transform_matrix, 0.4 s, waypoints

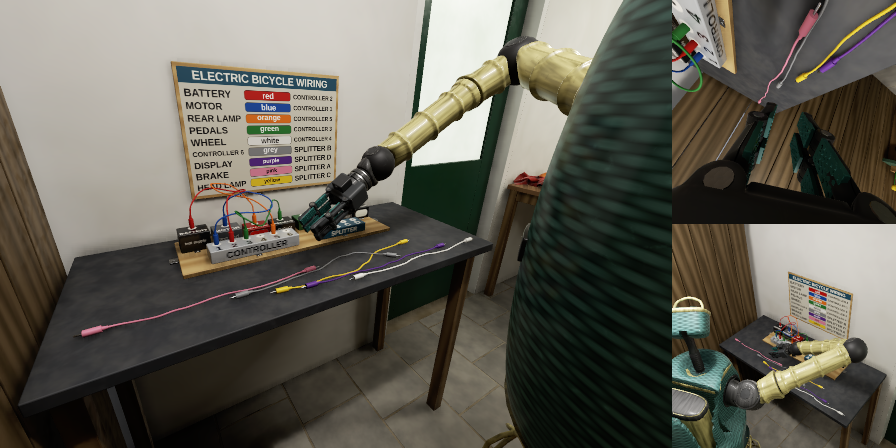R 612 -114 146, 23 81 -54, -97 15 -19, 30. Base. Camera 194 378 408, 54 -75 -37, -80 -59 3
matrix: 0.071 -0.970 0.234 0.612 -0.572 0.153 0.806 -0.114 -0.817 -0.191 -0.543 0.146; gripper: 0.030
base: 0.000 0.000 0.000

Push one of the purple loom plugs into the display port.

matrix: -0.102 -0.932 0.347 0.584 -0.355 0.360 0.863 -0.098 -0.929 -0.035 -0.368 0.084
